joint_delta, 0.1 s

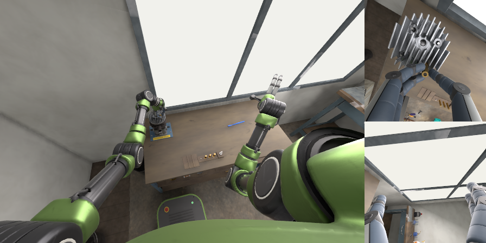R joints 40 10 121 0 -80 0, 547 -615 535, 77 -64 0, 0 0 100, 126, tips 0 -87 139, 12 86 140, -12 85 140. L joints -14 39 56 33 -71 121, 707 13 274, 2 1 -100, 38 -93 0, 6, tips 0 15 146, 12 -9 147, -12 -7 147. Torso joints 834. Base. Camera 105 -18 1029, 56 -12 -82, -22 -98 0

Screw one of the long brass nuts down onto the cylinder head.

R500500499500500500499t500500500i500501499m500500499 L512557397571351169498t500499499i500503500m500500499 B500500500
